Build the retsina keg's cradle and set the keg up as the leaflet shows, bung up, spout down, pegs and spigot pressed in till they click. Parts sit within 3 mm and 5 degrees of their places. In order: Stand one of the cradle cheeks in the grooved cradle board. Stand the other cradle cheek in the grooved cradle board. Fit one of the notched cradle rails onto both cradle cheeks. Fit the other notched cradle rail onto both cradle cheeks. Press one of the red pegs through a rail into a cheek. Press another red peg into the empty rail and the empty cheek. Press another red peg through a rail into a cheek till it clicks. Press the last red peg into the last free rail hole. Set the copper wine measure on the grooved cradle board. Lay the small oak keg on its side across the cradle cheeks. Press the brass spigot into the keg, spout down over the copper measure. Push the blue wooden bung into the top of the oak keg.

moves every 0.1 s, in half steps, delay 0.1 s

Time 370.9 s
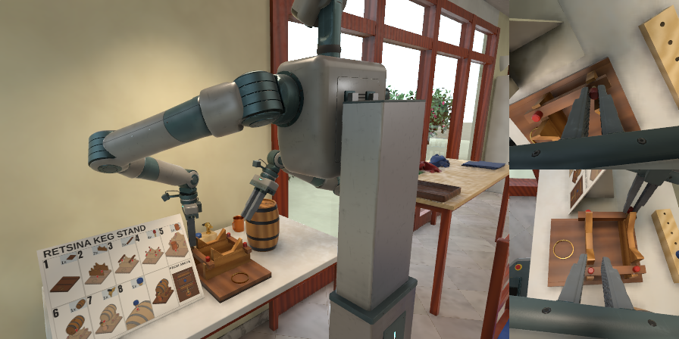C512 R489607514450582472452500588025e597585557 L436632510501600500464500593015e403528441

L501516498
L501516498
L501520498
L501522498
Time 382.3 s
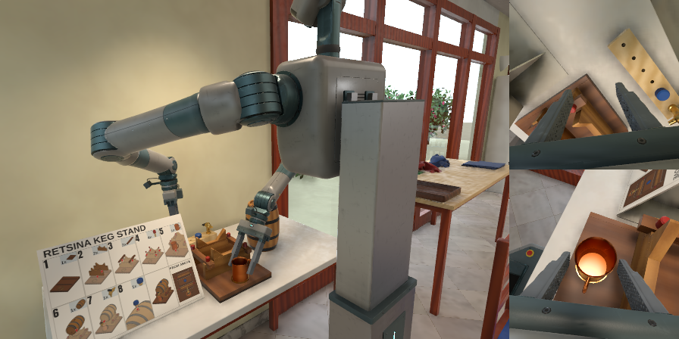C512 R484644485464581455422500563080e554552577 L421622524510599495481507598073e403521449

R550374502450498498500 L629504592494526485500
R559376494435502501503 L628504592496524486512
R564382498427512507500 L628504590496524486500
R566386510425524513504 L628506590496524486508e583528620
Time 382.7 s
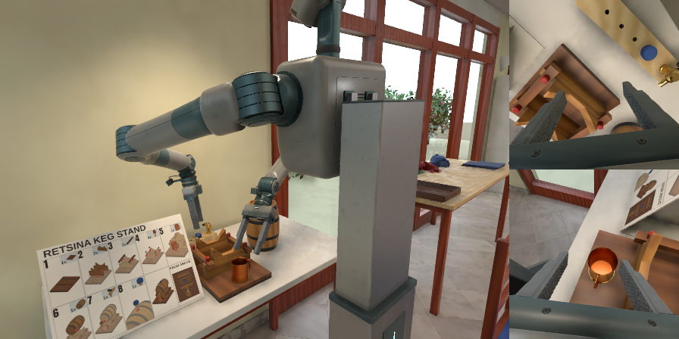C512 R491626486466571438421514560086e558538587 L440623538518598490496511599096e411525467

R570394529429538520500 L629506588493524486500
R574402542437548523503 L631508589493524486500
R577418561449558521500 L634510586493524486500
R579434577460564517504 L632512582494524485500
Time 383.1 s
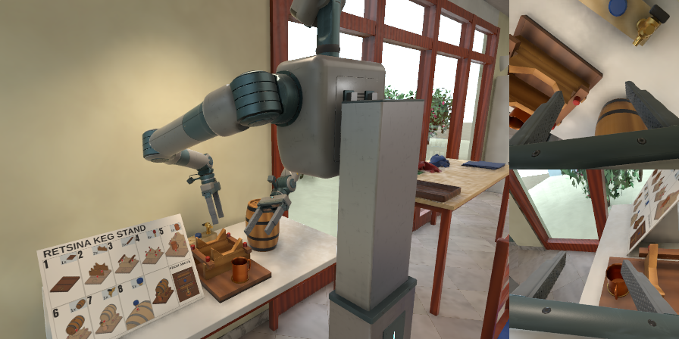C512 R501609489450541424429531563093e575531595 L460624552523596484510514598104e425529486

R581454597474570510500e766544472 L619516569494522485500
R581472613485572503503e758526453 L602522552493520486500
R579496624498572493500e731502446 L571520533496516489500
R576514632506568484503e688478450
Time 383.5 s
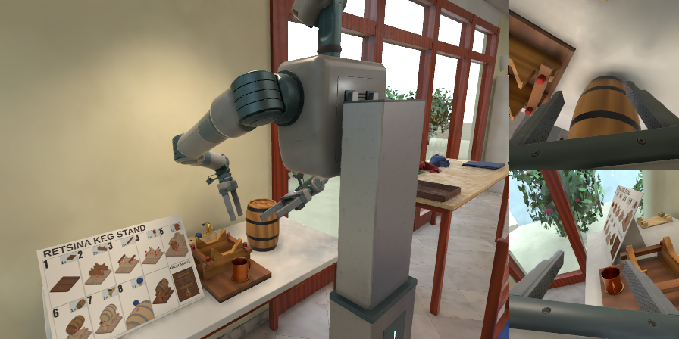C512 R513600503423524441452539578100e616539593 L479627564529593476523517596104e443535501

R570534635512562476500e634460465
R565550636515554469500e588450481
R556568634518548463500e545450498
R550582632520544457500e518460507
